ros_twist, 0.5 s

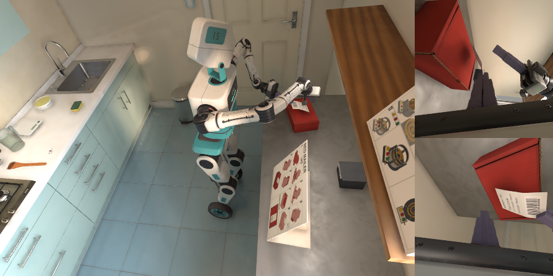R 574 198 171, 29 49 -82, -95 23 -20, 0. L 445 197 143, 88 -46 -14, 20 8 98, 0. Base. Camera 495 -1097 1279, -31 60 -73, 94 29 -17

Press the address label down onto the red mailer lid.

right_twist: {linear: {x: -0.001, y: -0.001, z: -0.020}, angular: {x: 0.00, y: 0.00, z: -0.02}}
right_gripper: {position: 0.000}
left_twist: {linear: {x: 0.028, y: 0.020, z: -0.078}, angular: {x: 0.01, y: 0.02, z: 0.03}}
left_gripper: {position: 0.000}
cmd_vel: {linear: {x: 0.000, y: 0.000}, angular: {z: 0.000}}
